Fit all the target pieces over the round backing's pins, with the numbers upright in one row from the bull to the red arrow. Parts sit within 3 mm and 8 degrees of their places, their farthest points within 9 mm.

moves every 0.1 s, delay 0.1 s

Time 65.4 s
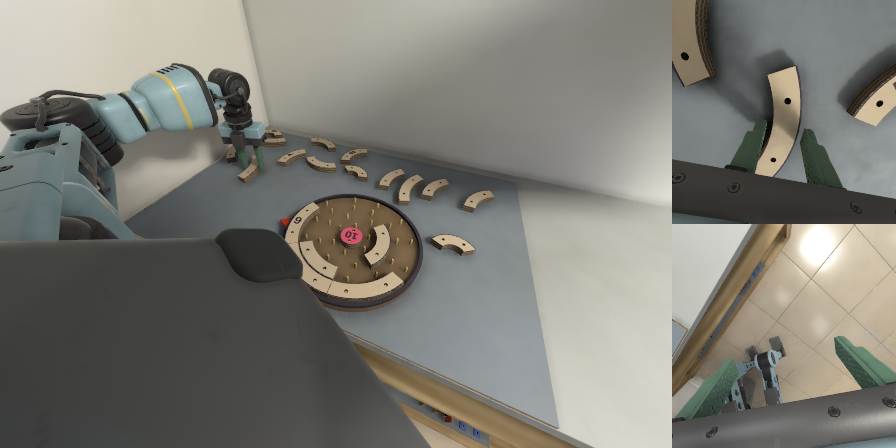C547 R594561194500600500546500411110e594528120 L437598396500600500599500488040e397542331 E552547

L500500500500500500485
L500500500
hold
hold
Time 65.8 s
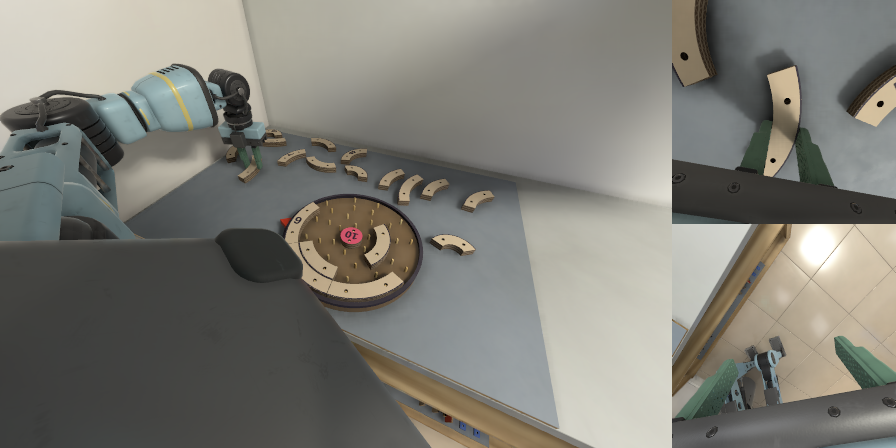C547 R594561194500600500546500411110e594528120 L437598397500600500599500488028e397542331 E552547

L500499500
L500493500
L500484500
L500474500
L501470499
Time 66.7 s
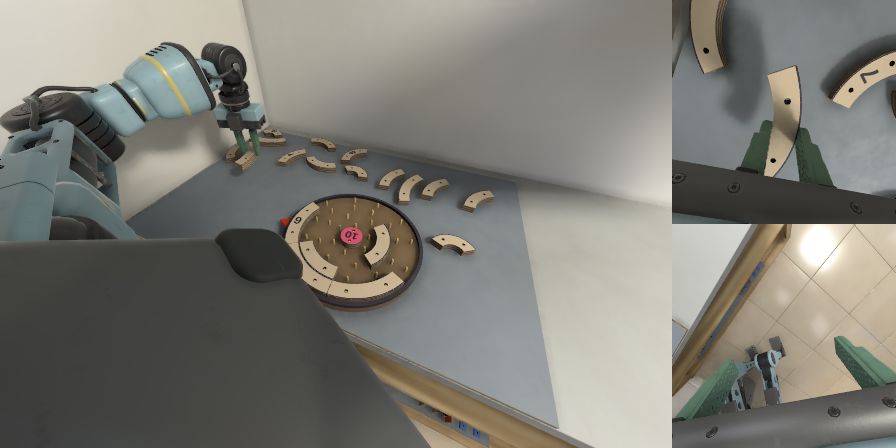C547 R594561194500600500546500411110e594528120 L440586395500600500600500491027e398541332 E552547

L545501475499489500500
L548500473500489500500
L548500473500489499500
L547500473499488499500
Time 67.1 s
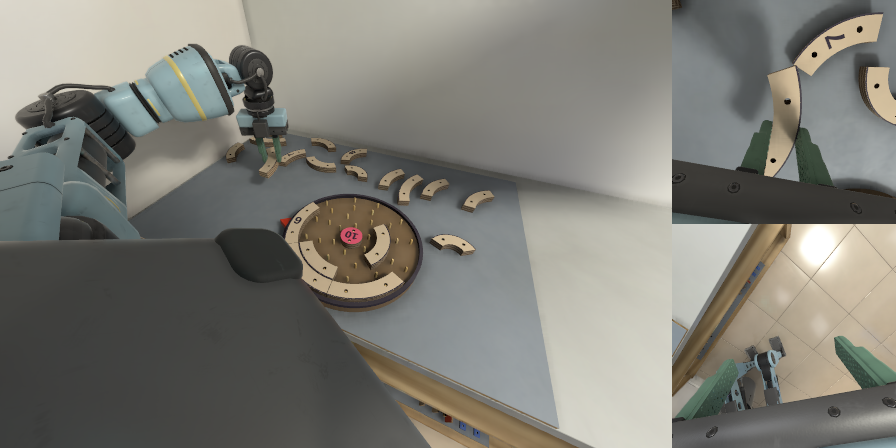C547 R594561194500600500546500411110e594528120 L459586384499600500600501506027e402541334 E552547

Re499500500 L547500473499488500500e522497513
L548500473500489500500e525496515
L549500473500489499500e528495515
L548501473499488500500e531494515
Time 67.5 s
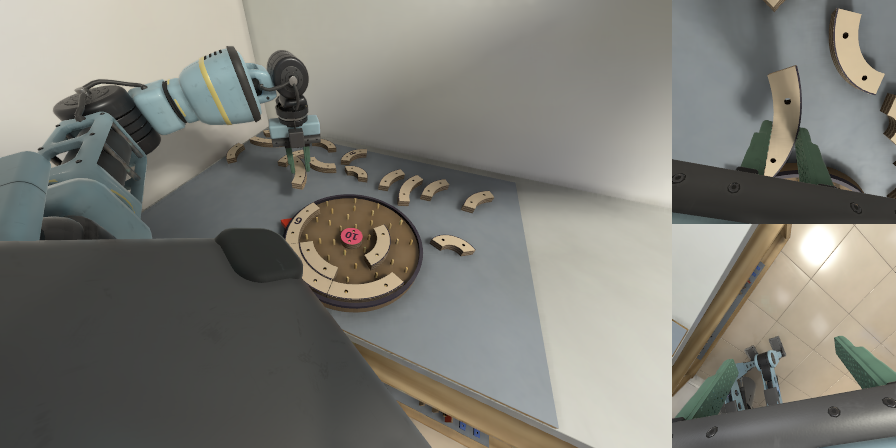C547 R595562194500600500546500411110e594528120 L480587373500600500597500523027e411541340 E552547

L547499473499488500500
L547499473500488500500
L547500473500488499500
L548501473500489499500
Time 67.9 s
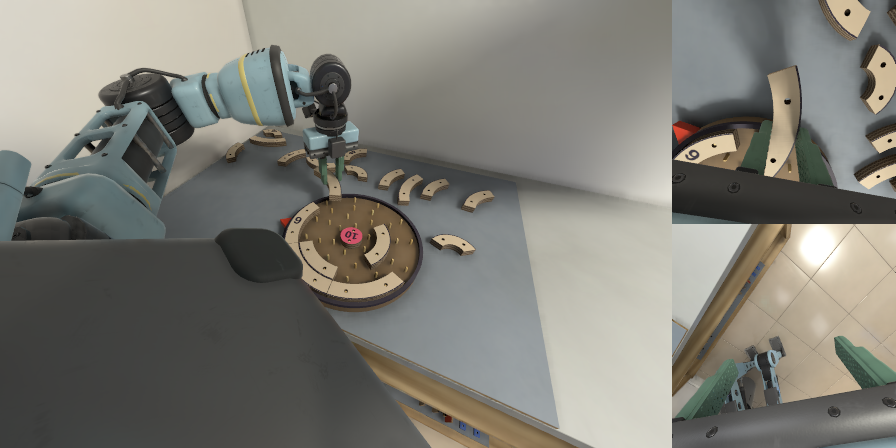C547 R594561194500600500546500411110e594528120 L501586361499600500592501540027e426538345 E552547

L548501473500489500500
L547501473499489500500e545494504
Re500500500 L543503476499489499500
L537505479500491499500
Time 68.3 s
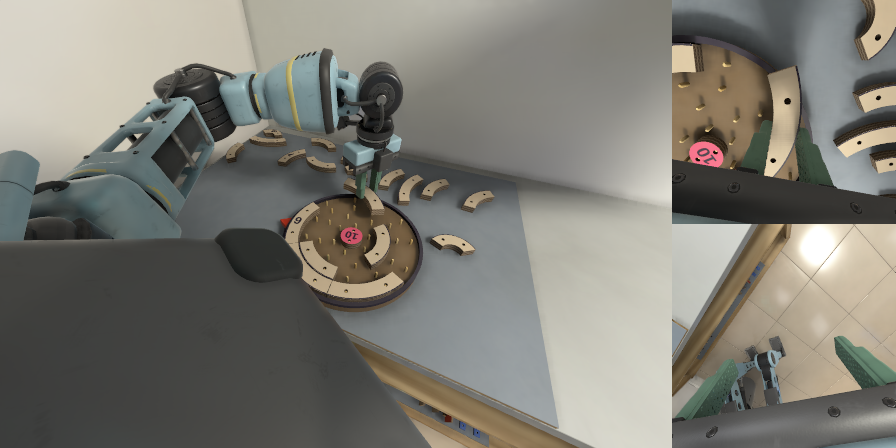C547 R595562194500600500546500411110e594528120 L522587349499600500584501555027e445537348 E552547

L525505486500494500500
L514500493500497500500
L504501498
L501500499500500499500
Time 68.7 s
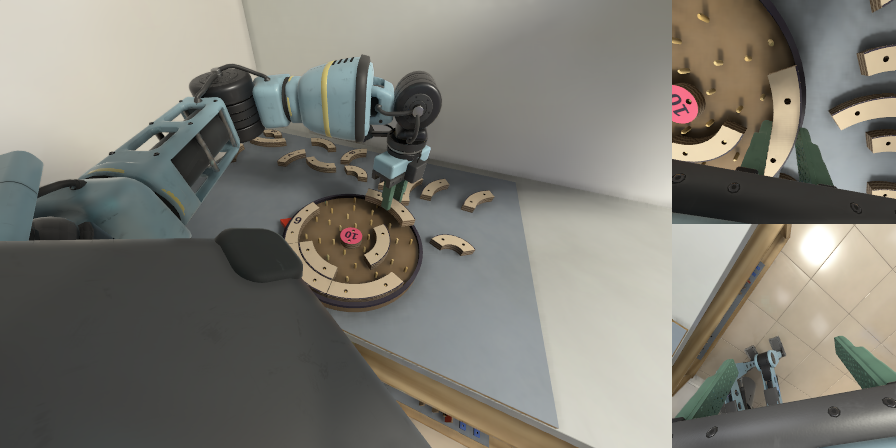C547 R594561194500600500546500411110e594528120 L533588342499600500578501563027e457537348 E552547

L500500500
hold
hold
L500502501
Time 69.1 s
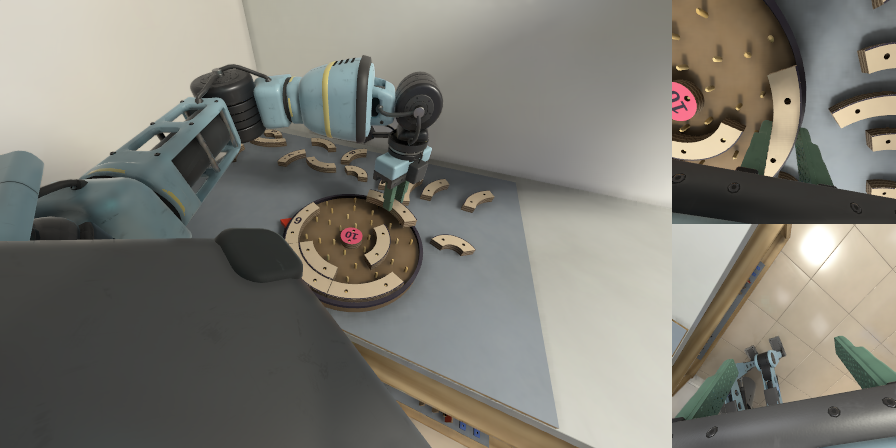C547 R594561194500600500546500411110e594528120 L533588342500600500578500563027e457537348 E552547

L500503501
L499505501e500498500
L499506500
L500507500
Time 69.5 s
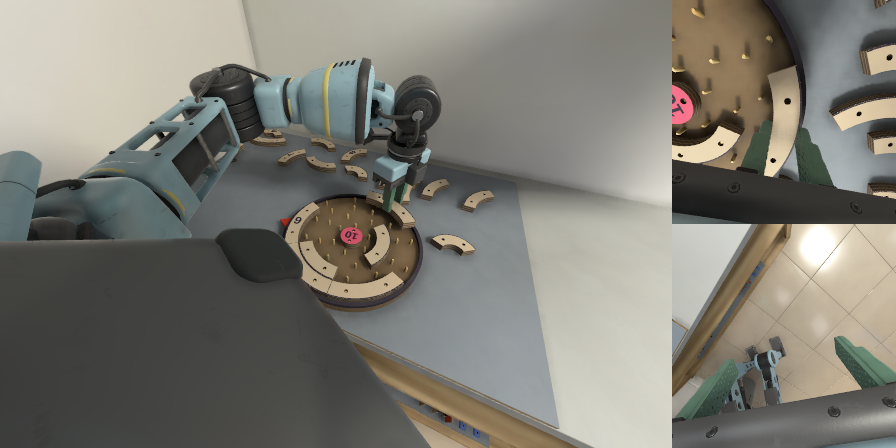C547 R594561193499600500546500411110e594528120 L533590342500600500578500563027e457537348 E552547

L500509500
L500510500
L500512500
L500512500
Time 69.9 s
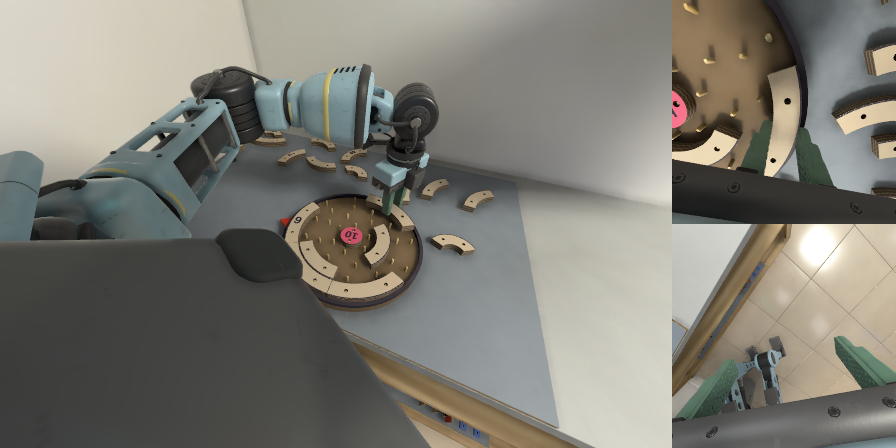C547 R594561194500600500546500411110e594528120 L533593342500600500578500563027e457538348 E552547

L500511500
L500509500
hold
hold
L499504500
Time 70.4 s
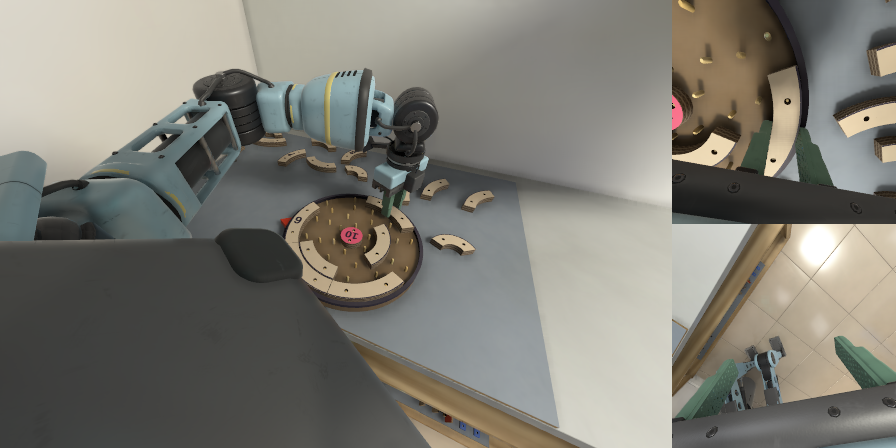C547 R594561194500600500546500411110e594528120 L533594343500600500578500563028e457538348 E552547

L499500500500500500504
L499499500
hold
hold
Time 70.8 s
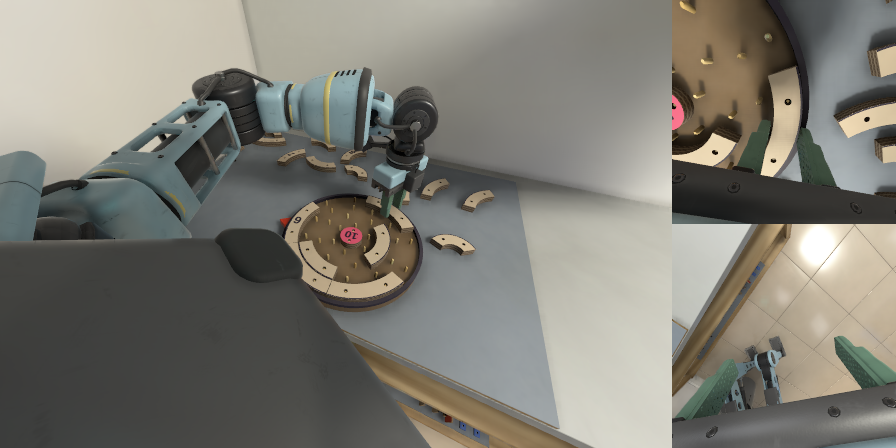C547 R594561194499600500546500411110e594528120 L533593342500600500578500563032e457538348 E552547

L501499500
L501493500
L500487501
L499486503
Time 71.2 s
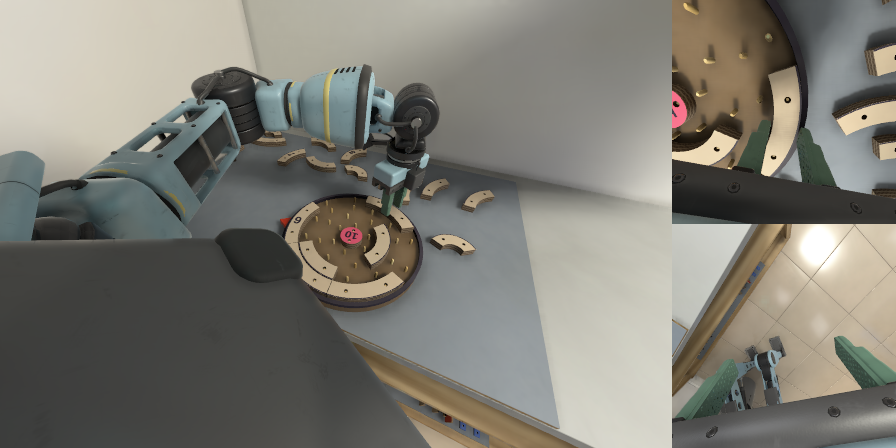C547 R594561194500600500546500411110e594528120 L533591342500600500578500563032e457538348 E552547

L497489508500499500509
L493493524500498500500
L489498540500497500500
L486501549500497500500
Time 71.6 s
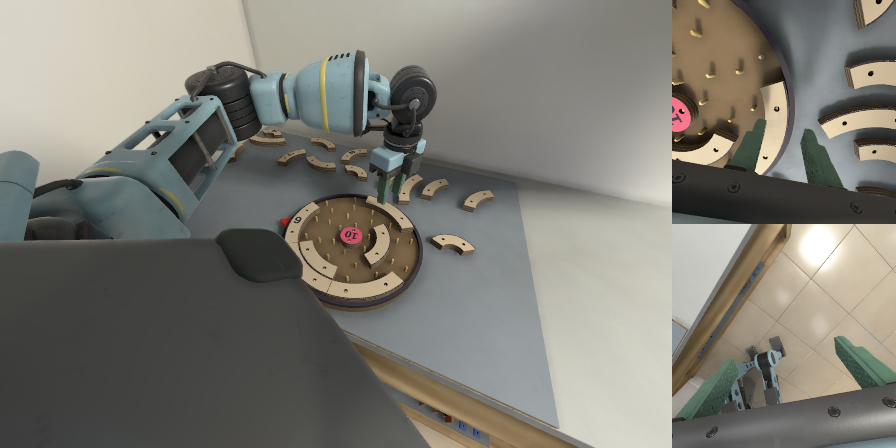C547 R594561194500600500546500411110e594528120 L531587350500600500576500565041e455536348 E552547

L485501552500497500500e491498500
L485500553500497500500
L485500553501496500500
L486502552501496500500
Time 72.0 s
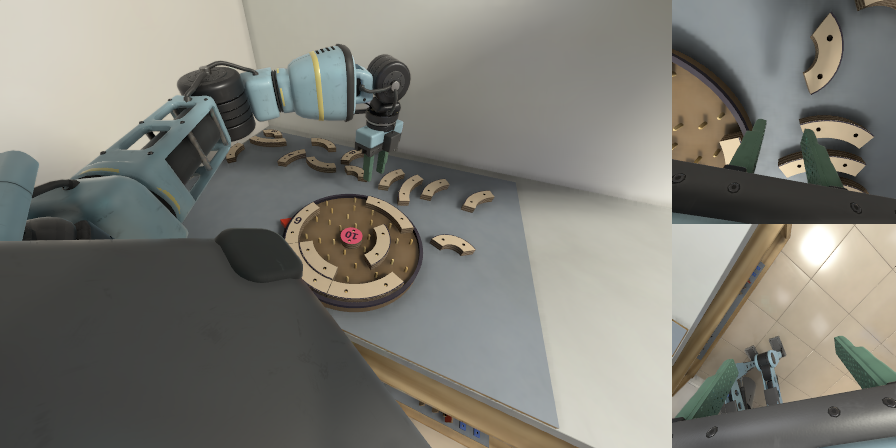C547 R594561194500600500546500411110e594528120 L525588372500600499573500568041e452537348 E552547

L487502550501497500500
L490502538500498500500
L494501523500498500500
L497500511501499500500
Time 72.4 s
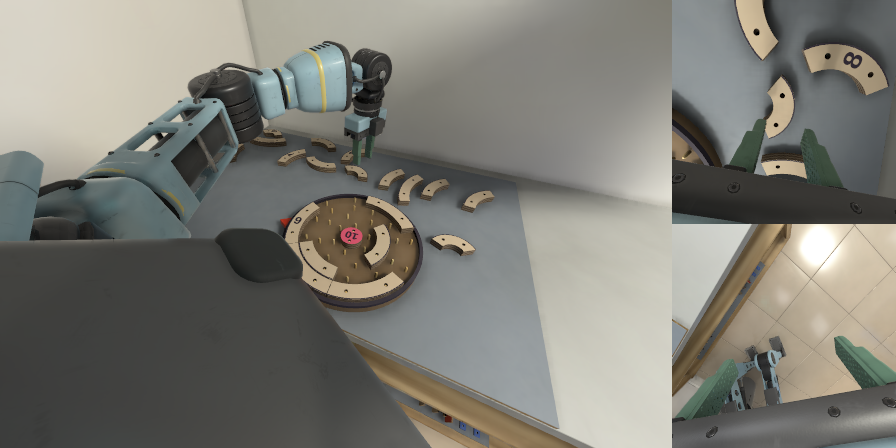C547 R594561194500600500546500411110e594528120 L519588391500600499570501571041e456537348 E552547

hold
hold
hold
L498505497
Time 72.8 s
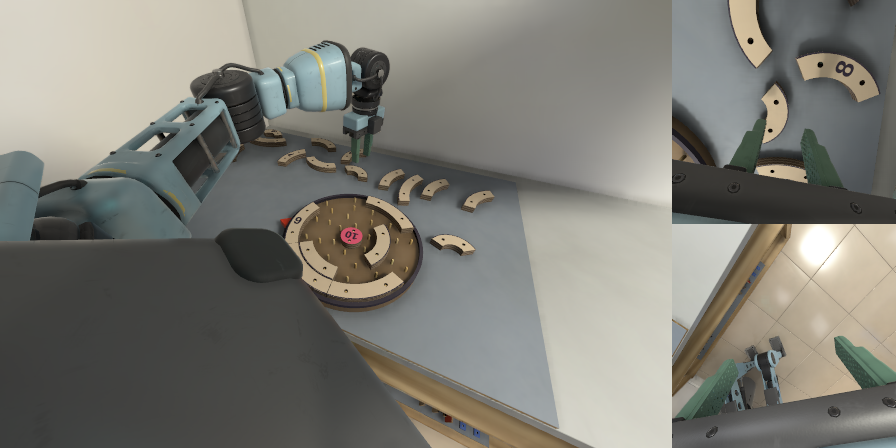C547 R594561194500600500546500411110e594528120 L519588393500600500570500572041e457537348 E552547

L496510494
L496513495
L497515497
L499517499
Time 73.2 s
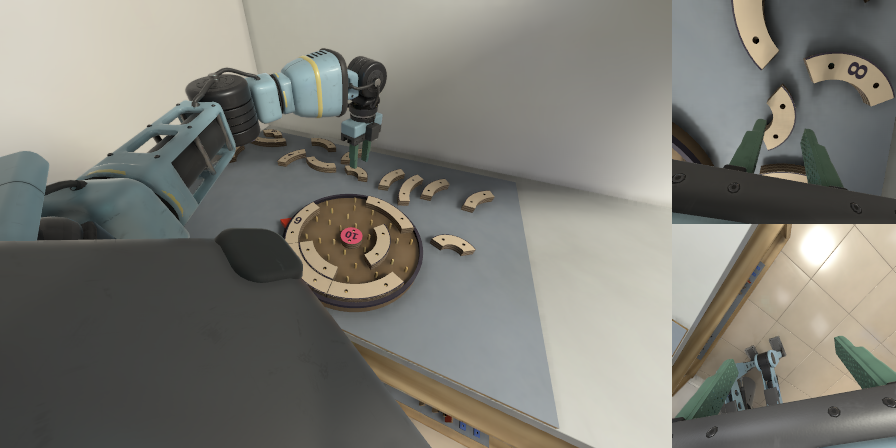C547 R594561194500600500546500411110e594528120 L518593391500600500570500572041e454539348 E552547

L500517500
L500512500
L500506500500500500485
hold
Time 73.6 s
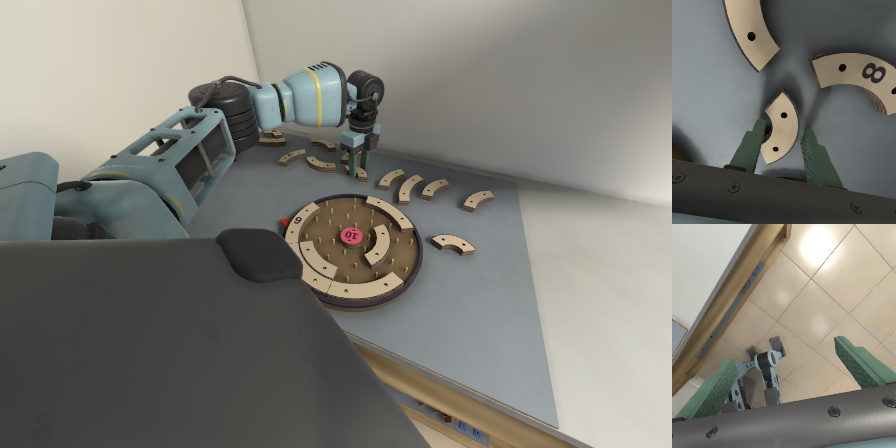C547 R594561194500600500546500411110e594528120 L517599391500600500570500572041e453542348 E552547

hold
hold
L500499500
L500493500
L500484500
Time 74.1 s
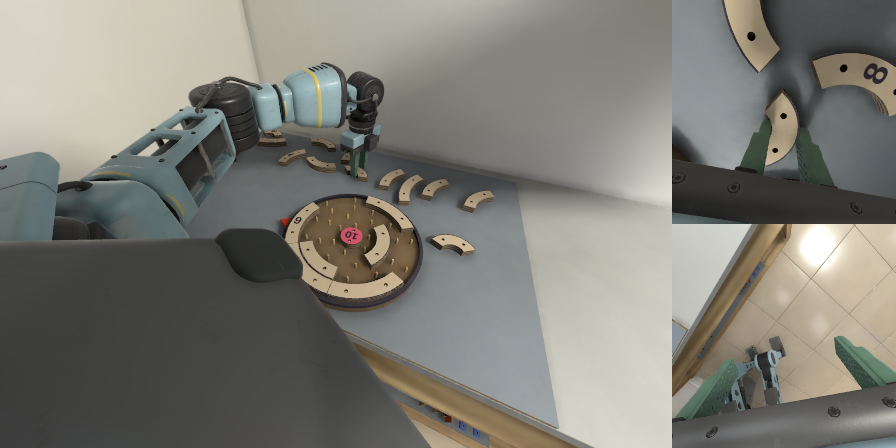C547 R594561194500600500546500411110e594528120 L517599391500600500570500572029e453542348 E552547

L500474500
L500469498500501500500
L500477493500505500500
L499490485500512500500e490493500
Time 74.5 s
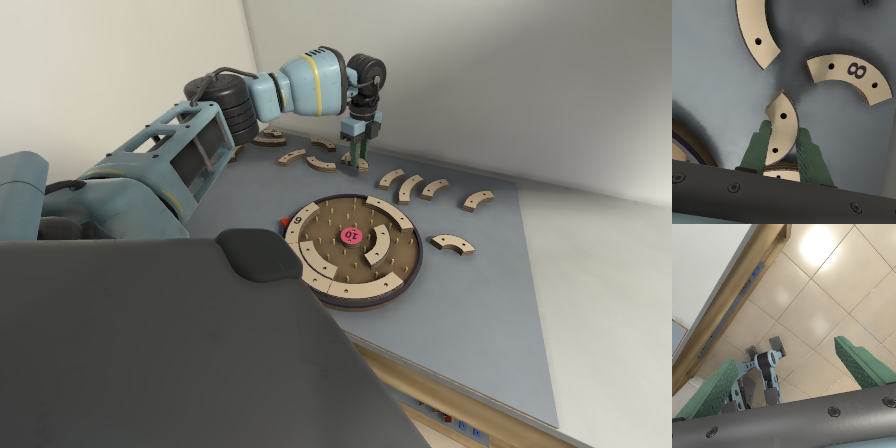C547 R594561194500600500546500411110e594528120 L517589390500600500570500571029e453538348 E552547

L497498474500521500500
L496500464500529500500
L496500459500533500500
L496500458500534500500
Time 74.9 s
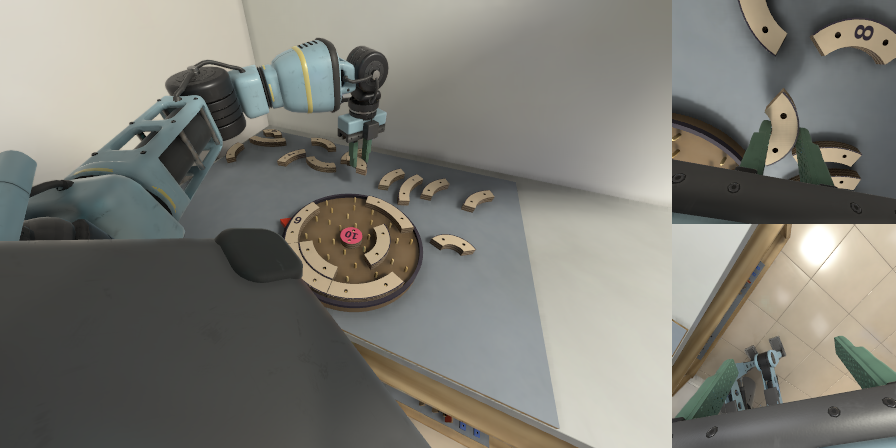C547 R594561194499600500546500411110e594528120 L516586380500600500588500548029e446537348 E552547

L496500458500535501500
L496500458499535501500
L497500458499534500500
L497501457500534500500e492499499
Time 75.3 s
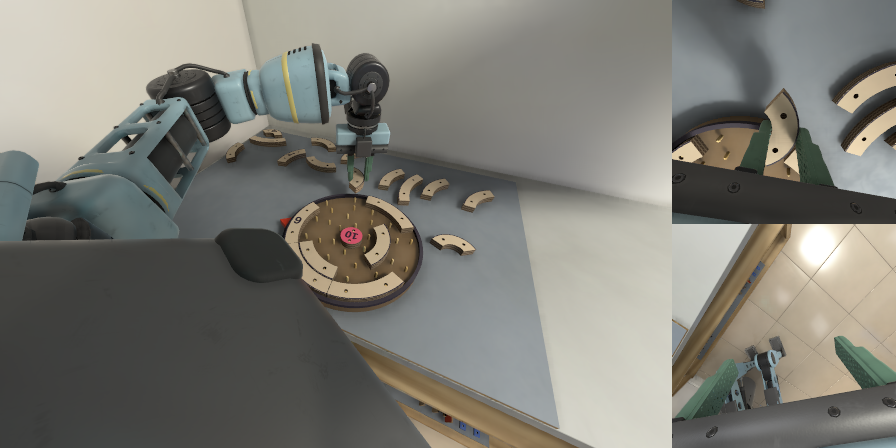C547 R594561194499600500546500411110e594528120 L515586361500600500600500497028e440538348 E552547

L496501458500534500500e494497499
L496500458499534500500e497497499
L496500458499534500500
L496500458500534500500
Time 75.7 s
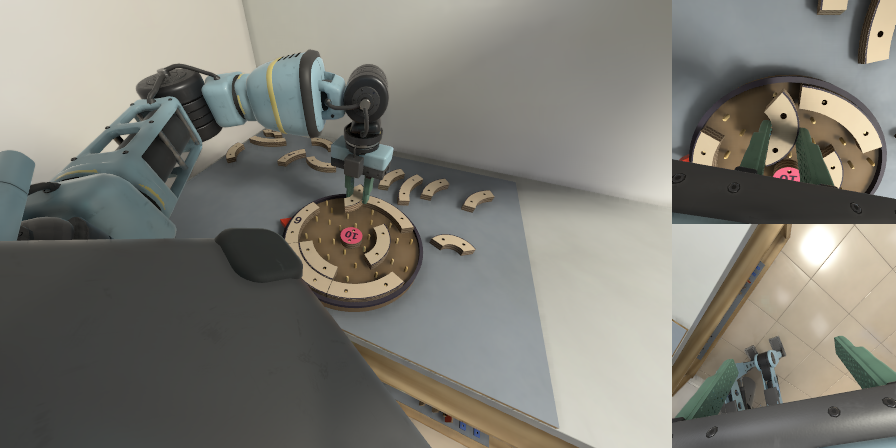C547 R594562194500600500546500411110e594528120 L513587343500600500585500448028e437537348 E552547

L496501458500534501500
L497501458500534500500
L497503460499533500500
L496505464499529500500e510499501
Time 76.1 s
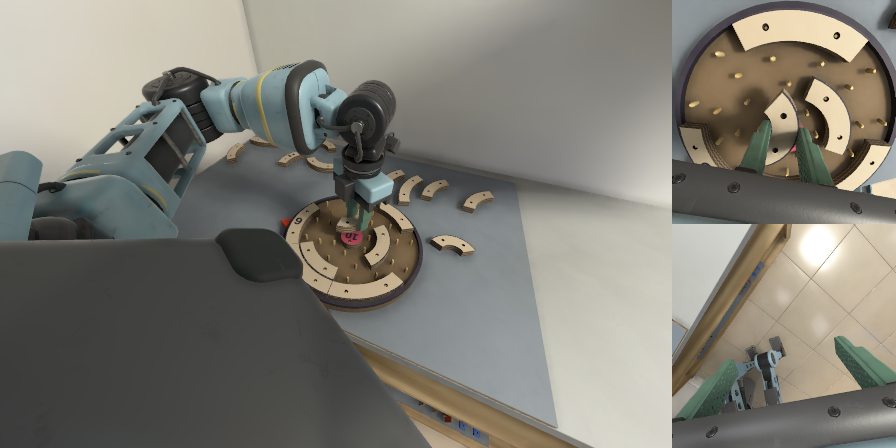C547 R595562194500600500546500411110e594529120 L512587325500600501548501412028e439538348 E552547

L497504475500520500500e507497501
L499502486500512500500
L500500495
L500501499
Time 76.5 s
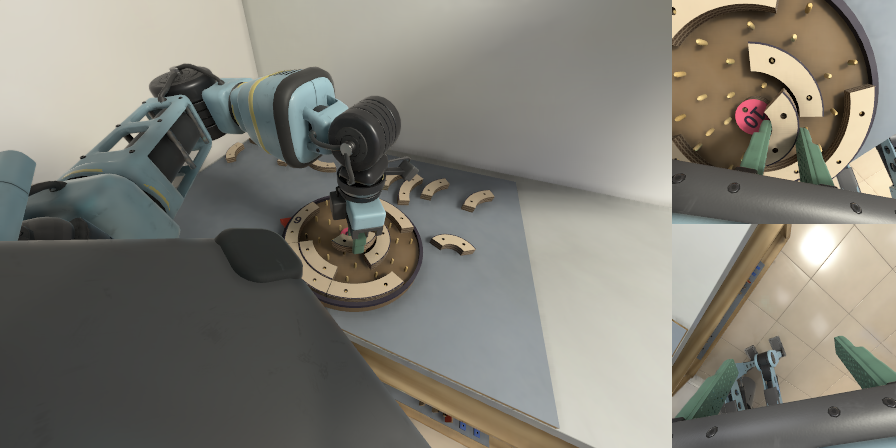C547 R594561194500600500546500411110e594528120 L510588313500600501517500401028e442537348 E552547

hold
L500500500
hold
L500501501
L501503502
L501505501
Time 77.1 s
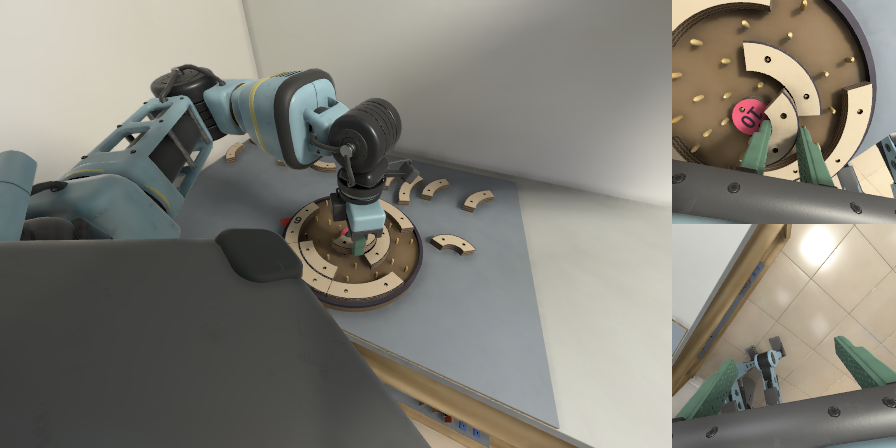C547 R594561194500600500546500411110e594528120 L510588313500600500516500401028e442537348 E552547

L500507500
L500509500
L500509500500501500500
L500509500
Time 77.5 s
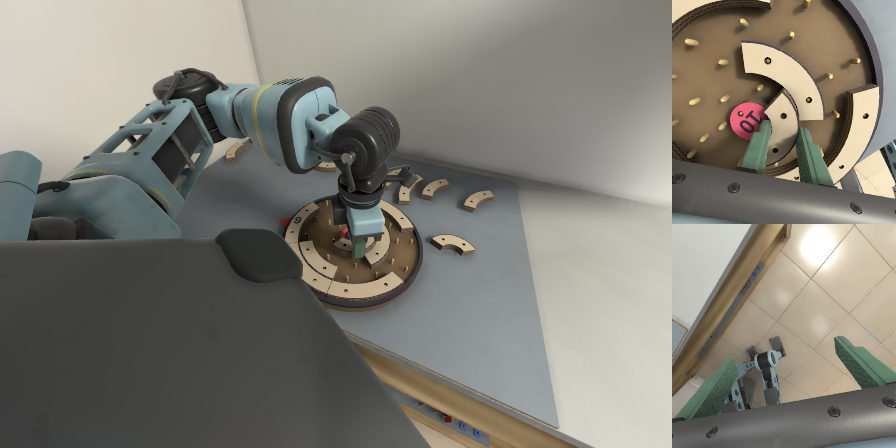C547 R594561194500600500546500411110e594528120 L510591313500600500516500401028e442538348 E552547

L500510500
L500510500
hold
hold
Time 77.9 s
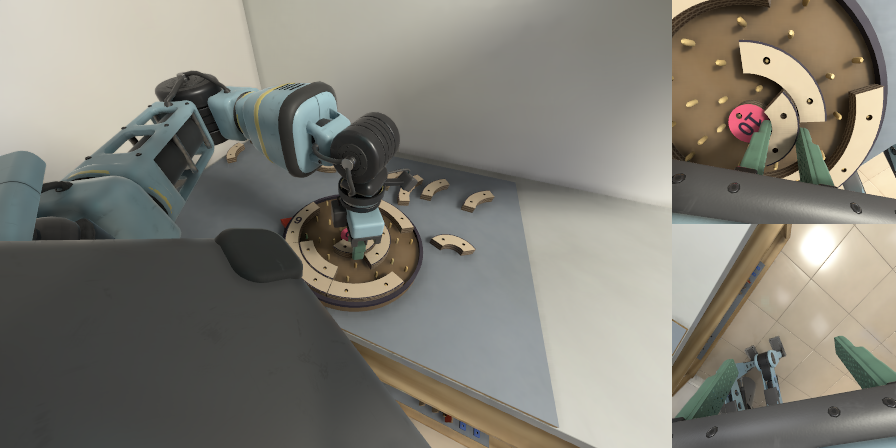C547 R594561194500600500546500411110e594528120 L511592313500600501516501401028e443539349 E552547

L500504500
L500500500498500500504
L500499500
hold
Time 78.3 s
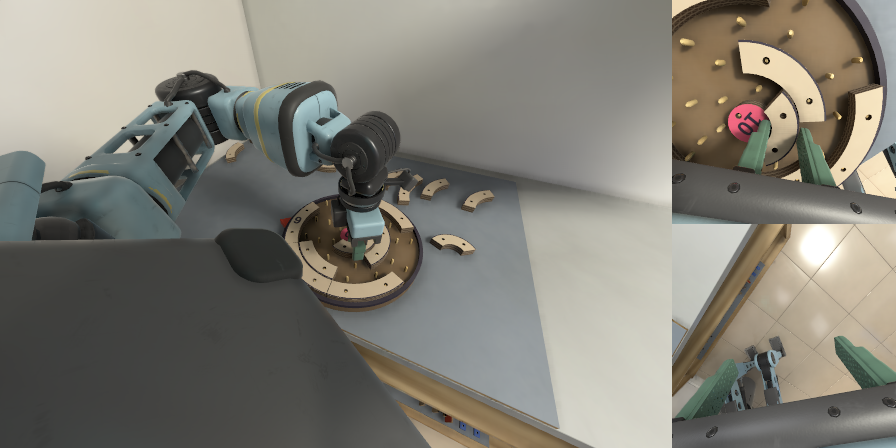C547 R594561194499600500546500411110e594528120 L510592313499600500516500401032e443539348 E552547

hold
L500498500
L500493500
L500488500
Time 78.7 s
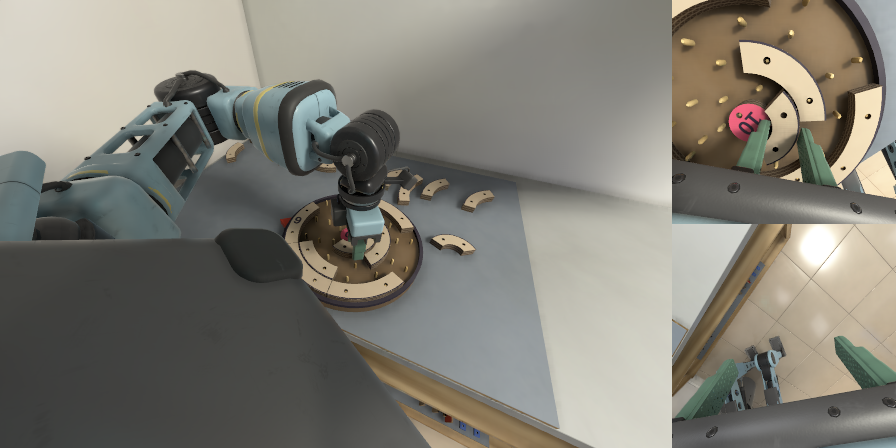C547 R594561194500600500546500411110e594528120 L510591313500600500516500401032e442539348 E552547

L500491501
hold
hold
L500500500500500500480
hold
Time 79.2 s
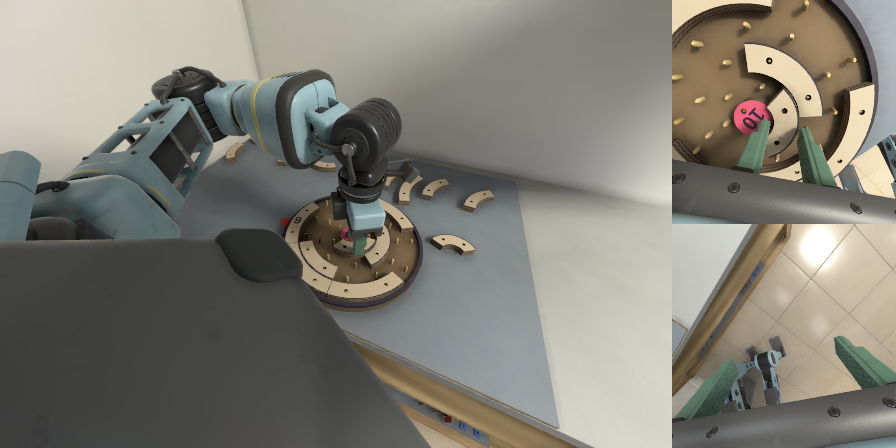C547 R594561194500600500546500411110e594528120 L510588313500600499516500401032e442537348 E552547

hold
hold
L501501500
L501504500
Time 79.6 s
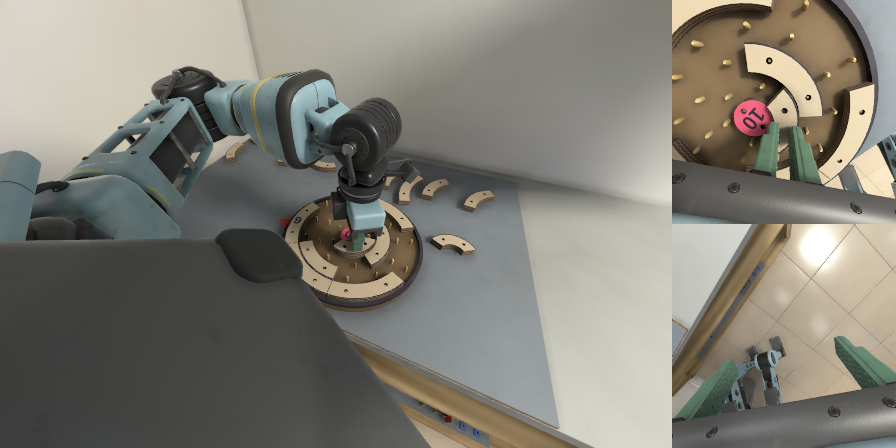C547 R594561194500600500546500411110e594528120 L510588313500600499516500401012e442537348 E552547

L500508500
L499510499
L500510500
L500510500
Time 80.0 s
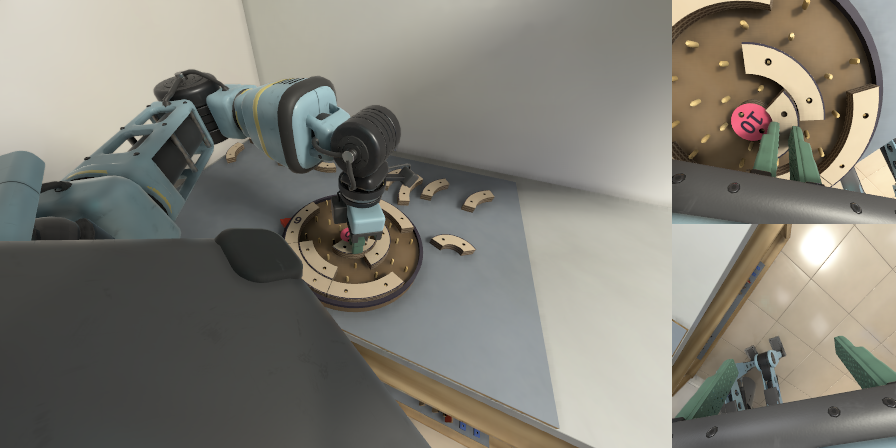C547 R594561194500600500546500411110e594528120 L510591313500600500516500401013e442539348 E552547

L500510500500500500500
L500510500
hold
hold
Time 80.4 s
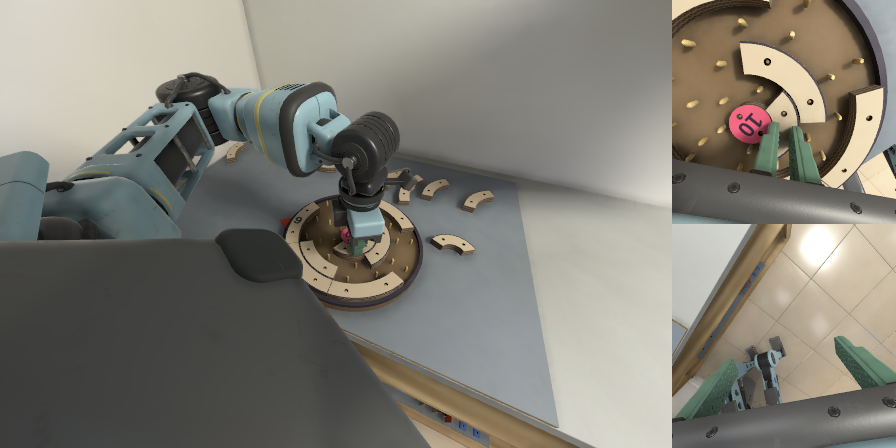C547 R594561194500600500546500411110e594528120 L511592314500600500516500401012e443539349 E552547

L500503500
L500496500e498494500
L501489501500499500500
L503485504500498499527
L511491515500494499500
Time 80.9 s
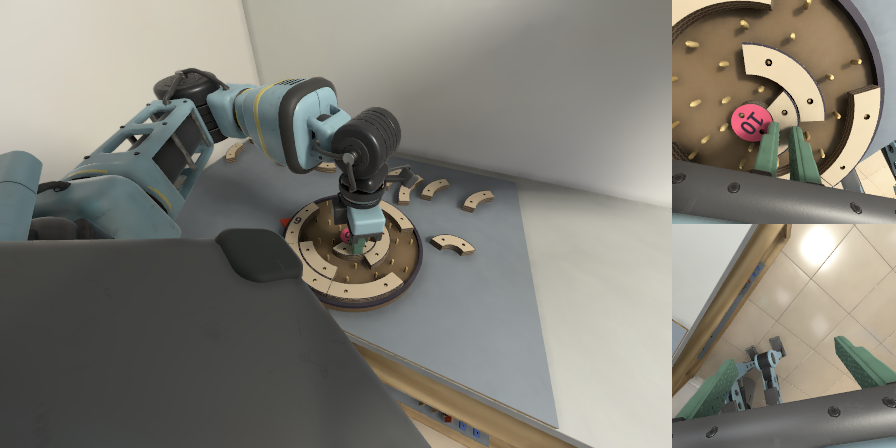C547 R594561194500600500546500411110e594528120 L511590313500600500516500401012e443538348 E552547

L519497528500489500500
L526500538500485501500
L530500543500482500500
L532500545500482499500
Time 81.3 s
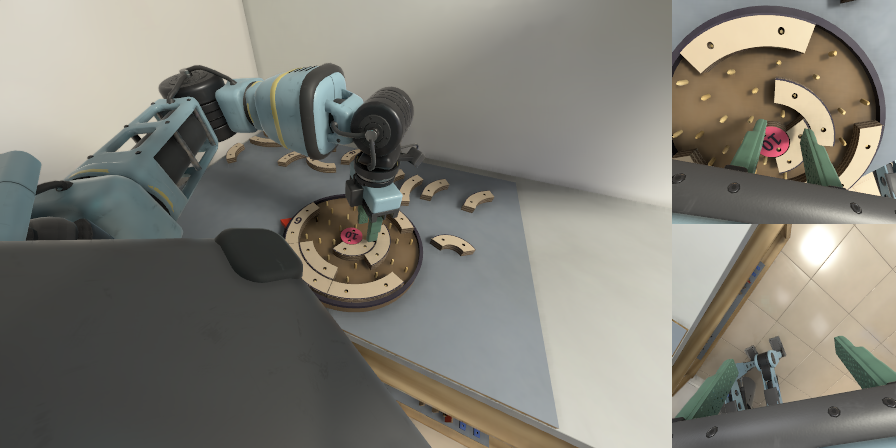C547 R594561194500600500546500411110e594528120 L518588324500600500531500405039e446537348 E552547

L532500545500482500500e522498500
L532500545501482500500e525497499
L532499545501482500500e529496497
L532499545501482499500
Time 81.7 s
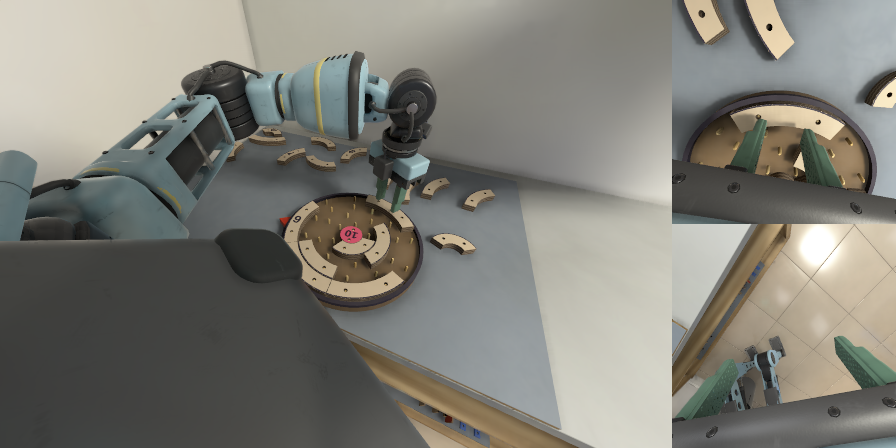C547 R594560193500600499546500411110e594528120 L532587344499600499556500417039e456536348 E552547

L532501545501482499500
L531503544501482500500
L529502541501483500500
L521501529501488499500
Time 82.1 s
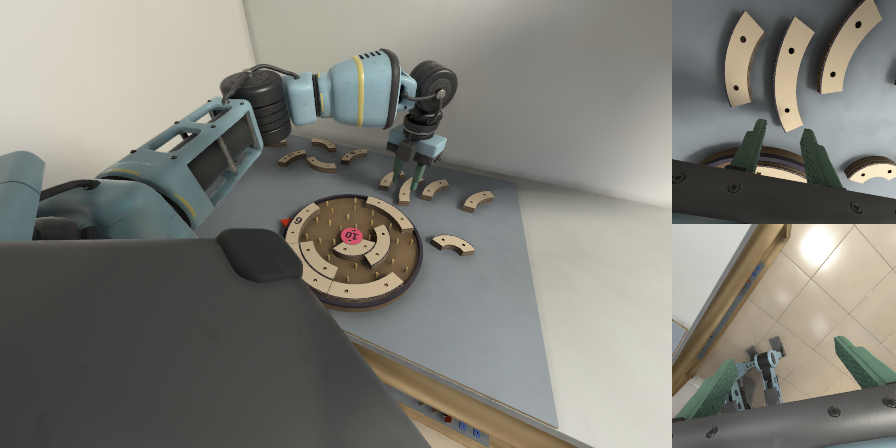C547 R594562194500600500546500411110e594528120 L546588363500600499576500435039e471537345 E552547

L512500516501494499500
L505500507
L502500502500499500500
hold
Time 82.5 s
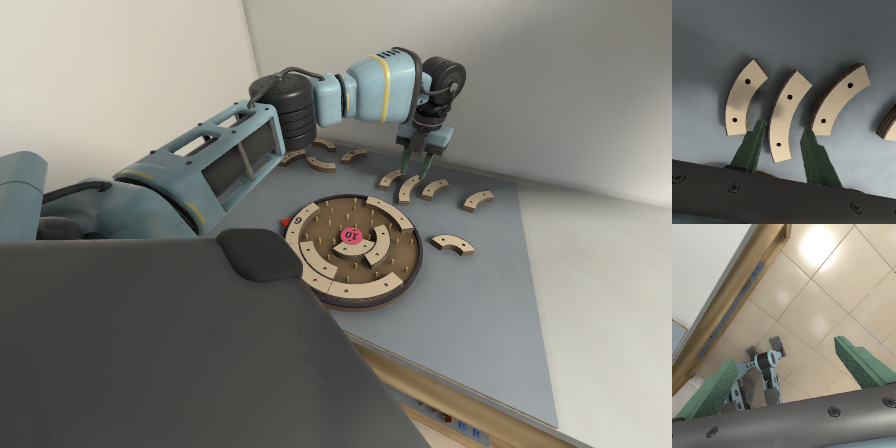C547 R594562194500600500546500411110e594528120 L552589372500600500583500444039e481537342 E552547

hold
L497504499
L495509498
L495513498500499500500
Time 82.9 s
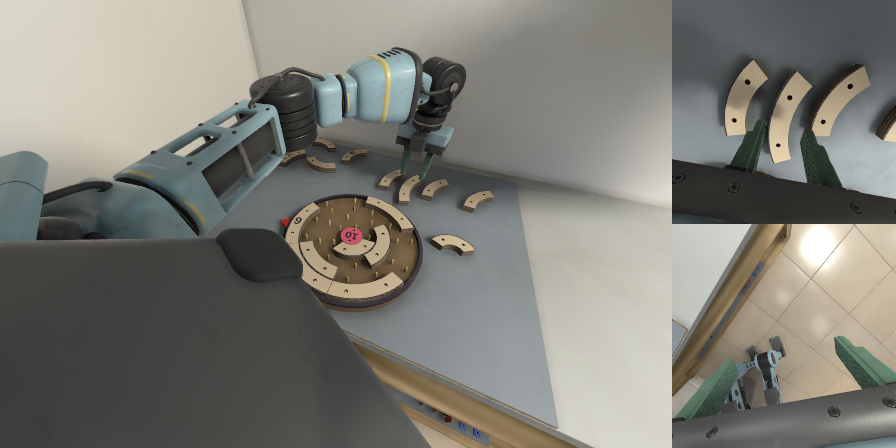C547 R594562194500600500546500411110e594528120 L551589372500600500583500445039e481538342 E552547

L497514498
L499516499
L500517500
L500512500
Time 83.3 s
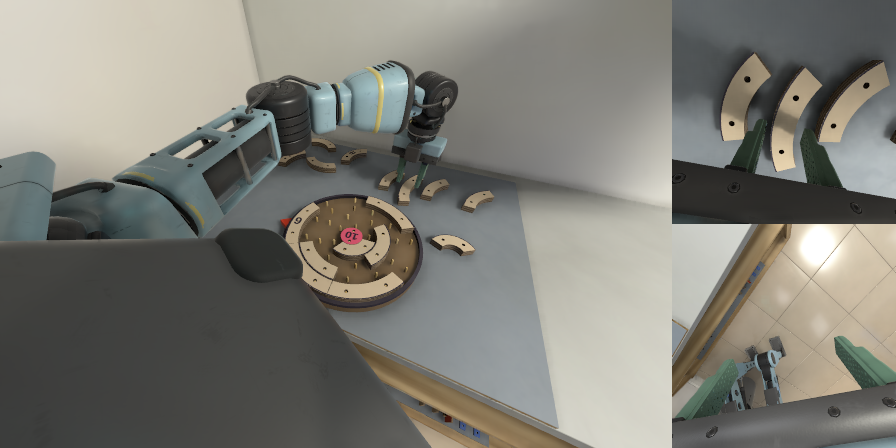C547 R594562194500600500546500411110e594528120 L550595371500600500584500446039e479541343 E552547

L500506500500500500485
hold
hold
hold
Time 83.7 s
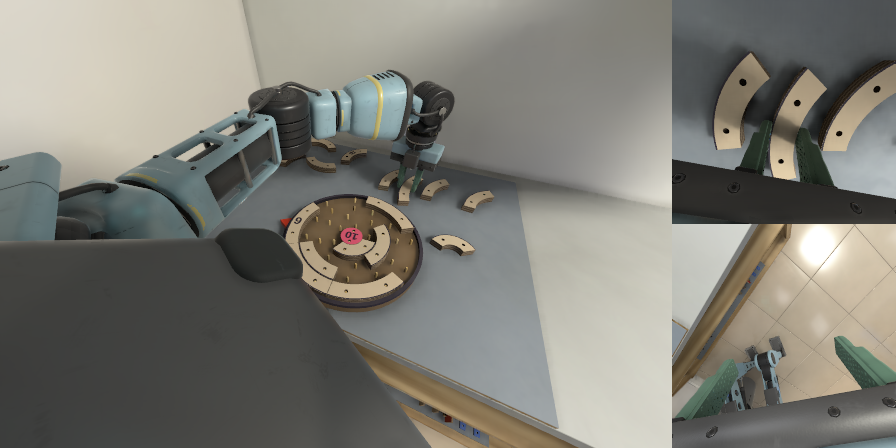C547 R594562194500600500546500411110e594528120 L550599371500600500584500446028e479542343 E552547

L500499500
L500493500
L500484500
L500474500
L498470500500501500500
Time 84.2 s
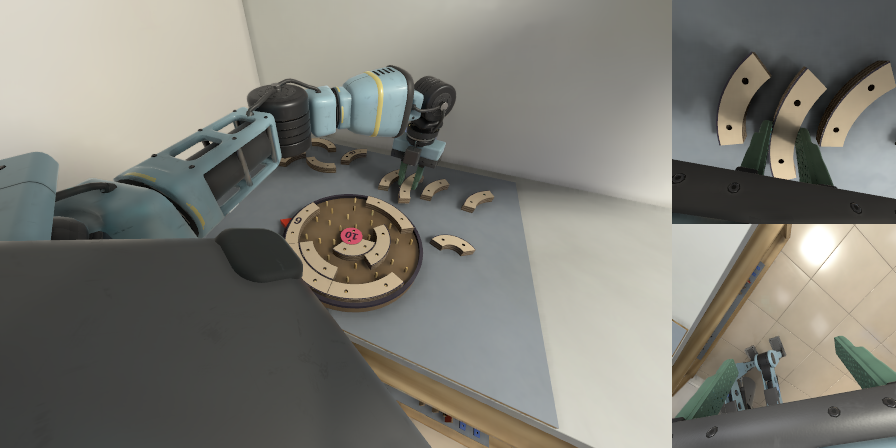C547 R594562194500600500546500411110e594528120 L550595371500600500584500446028e478541343 E552547

L494478498500504500500
L486492494500507500500
L472499489500514500500
L459500485500521500500
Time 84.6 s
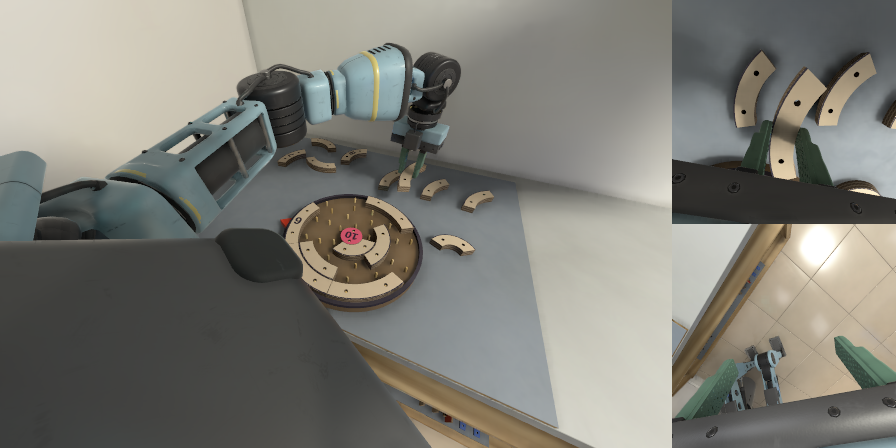C547 R594562194499600500546500411110e594528120 L547587370500600500581500441028e475537344 E552547

L452500482500525500500e445497509
L449500481500526501500e444498505
L449501480499526501500
L449502481499527501500
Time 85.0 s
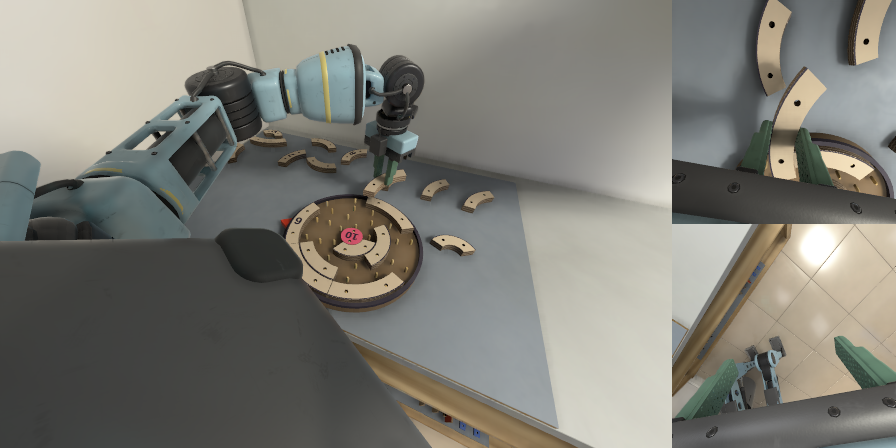C547 R595562194499600500546500411110e594528120 L528587363500600501556501417028e452537348 E552547

L453503483499525500500
L460505485500521500500
L474504490500514501500
L487502495500507501500
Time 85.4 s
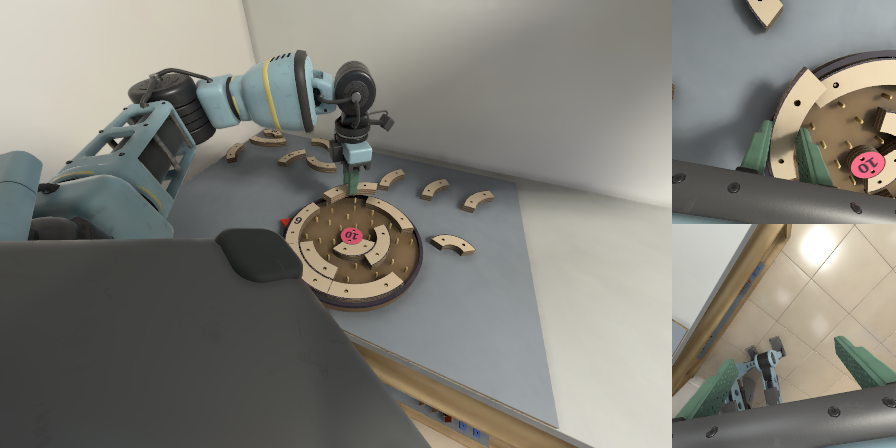C547 R595561194500600500546500411110e594528120 L508588355501600500522500403028e431539347 E552547

L495501498
hold
hold
hold
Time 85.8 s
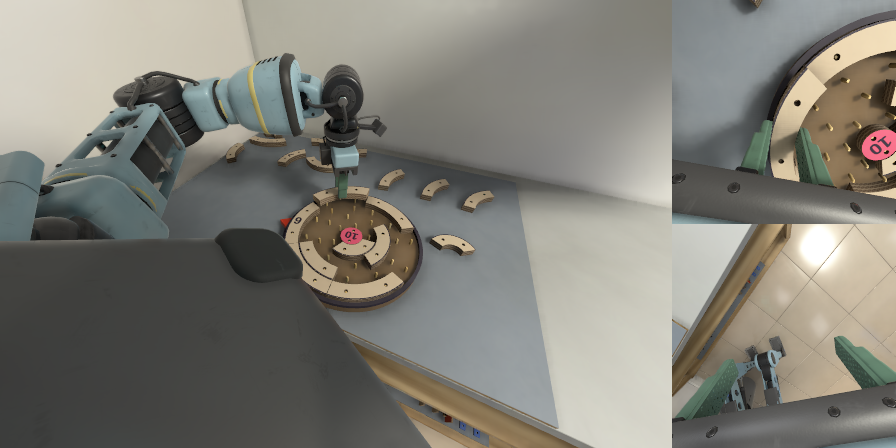C547 R594561194500600500546500411110e594528120 L504588354500600500516500401028e428539346 E552547

L500502500
L499503499
L499505499
L500506500
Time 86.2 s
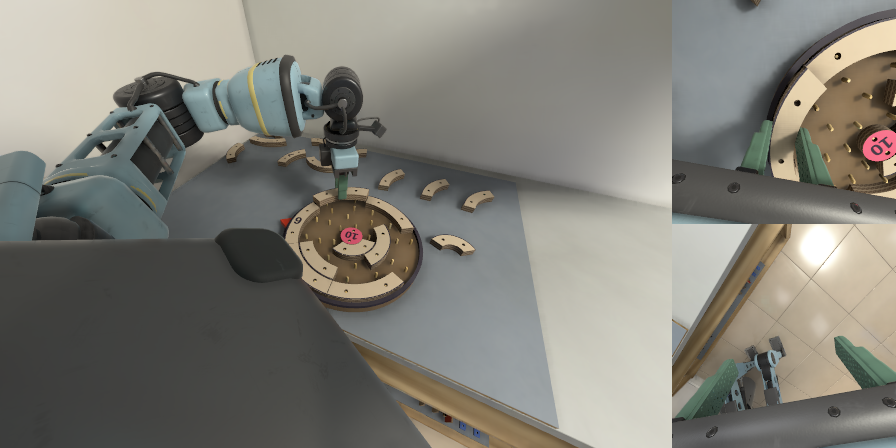C547 R594561194500600500546500411110e594528120 L504589353500600500517500401028e428539346 E552547

L500508500
L500509500
L500510500
L500513500
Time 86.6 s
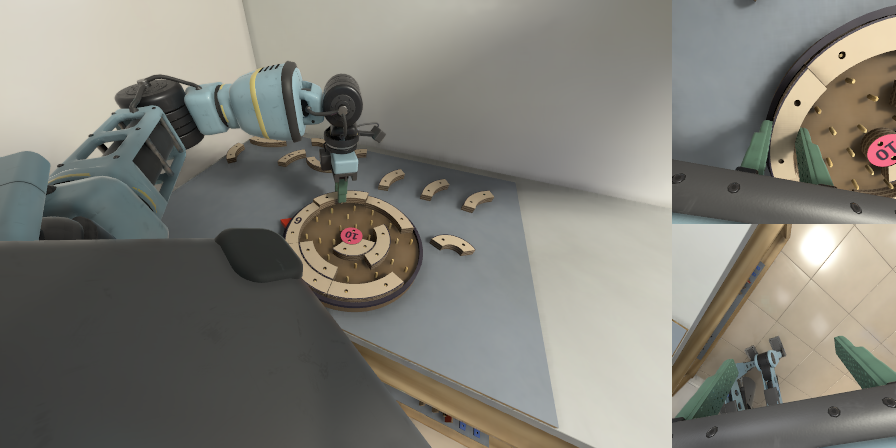C547 R594561194500600500546500411110e594528120 L504592354499600500517500401028e428540346 E552547

L500514500
L500513500
L500510500
hold
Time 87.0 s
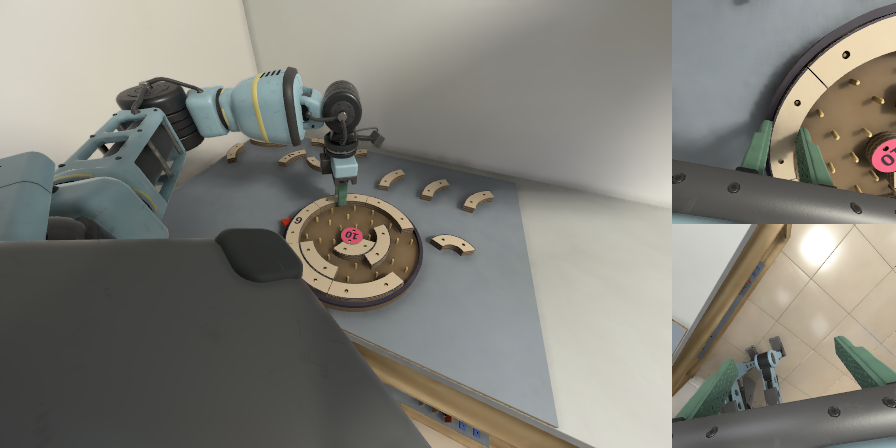C547 R595562194500600500546500411110e594528120 L504594354500600500517500401028e428541346 E552547

hold
L500505500
L500500500500501500510
L500499500500501500504
L500498500500500500500
L500492500
